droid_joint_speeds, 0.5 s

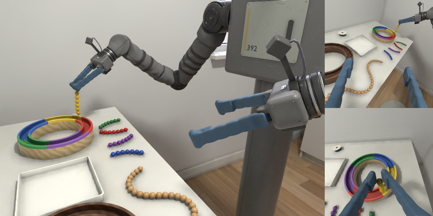R joints -3 36 30 118 -155 85 -32, 535 -503 970, 83 5 -56, 6 -100 0, 13. L joints 32 65 -37 132 -102 48 -27, 447 110 1026, 33 -82 -46, -91 -41 8, 124. Camera 762 387 1214, -54 -76 -36, -81 58 0

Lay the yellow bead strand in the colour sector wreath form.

[-0.01, 0.03, -0.04, 0.00, 0.02, -0.05, 0.06, 0.92, 0.00, 0.00, 0.00, 0.00, 0.00, 0.00, 0.00, 0.00]
